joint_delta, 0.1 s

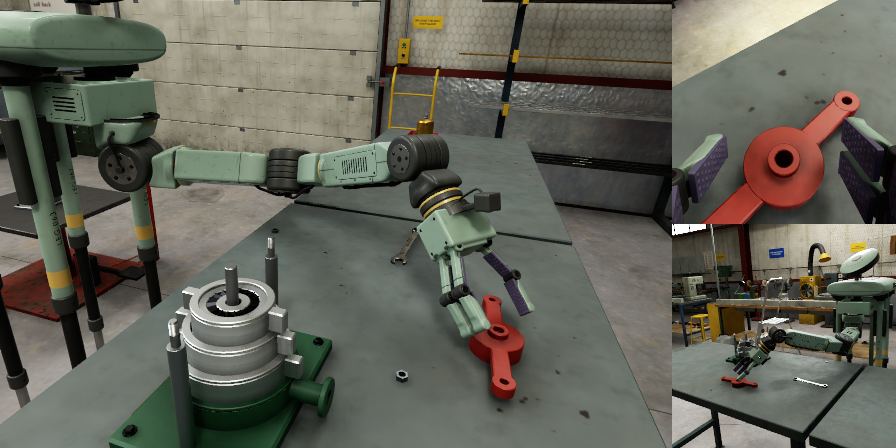R joints -13 89 67 56 102 59 3, 1004 -274 53, 55 -52 -65, -68 -73 0, 82. Torso joints 582. Base. Camera 925 -781 359, -25 89 -38, 96 29 4

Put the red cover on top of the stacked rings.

R496490505508505492497500 B500500500
